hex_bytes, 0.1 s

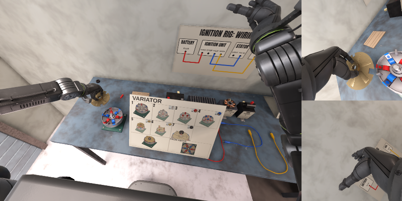R 239 85 386, -51 -17 84, 86 -4 51, 81, tips 13 -10 103, 18 89 104, 3 90 105, -11 90 102, -24 88 86. L -286 506 427, -3 99 10, -39 8 -92, 14, tips 13 -21 105, 15 -57 105, 6 -38 53, -8 -34 48, -18 -35 43. Base. Camera 673, 0 78 62, 100 0 0

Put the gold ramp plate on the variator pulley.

8008008008008008000008008008008008008008008008008008008008008008008DC8218397D2834965FFF800800800800800800800800800800800800800800800800800800
